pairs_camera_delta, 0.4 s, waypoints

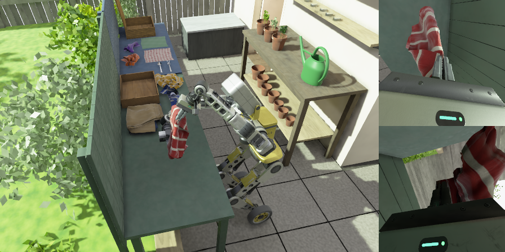R -107 137 1550, 17 82 -55, 98 -13 12, 2. L -53 -41 1363, -52 64 57, -85 -42 -31, 3. Base. Camera 2112, -3 -75 -66

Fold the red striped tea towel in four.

R: position x=+0 y=+0 z=+0 grip=-2 | L: position x=+0 y=+0 z=+0 grip=+2 | base forward=+0 left=+0 turn_left=+0.0
